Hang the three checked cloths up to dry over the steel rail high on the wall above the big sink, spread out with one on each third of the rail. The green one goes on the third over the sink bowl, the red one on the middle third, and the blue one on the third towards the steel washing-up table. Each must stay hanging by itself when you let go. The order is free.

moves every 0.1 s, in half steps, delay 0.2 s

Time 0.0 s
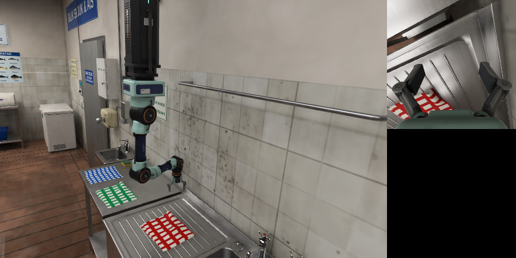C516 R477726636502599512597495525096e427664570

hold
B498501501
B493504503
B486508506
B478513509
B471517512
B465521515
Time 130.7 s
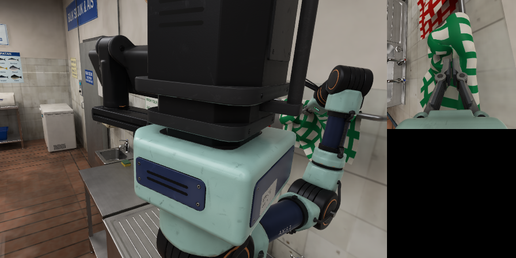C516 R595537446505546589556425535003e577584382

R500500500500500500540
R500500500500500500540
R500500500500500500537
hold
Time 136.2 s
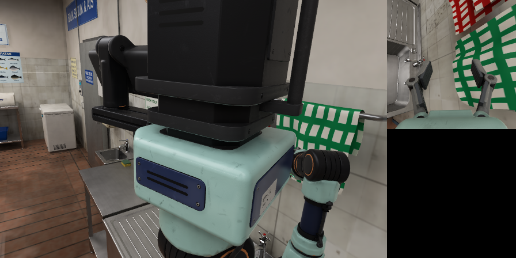C516 R576577424502539592557424531072e565630364

done
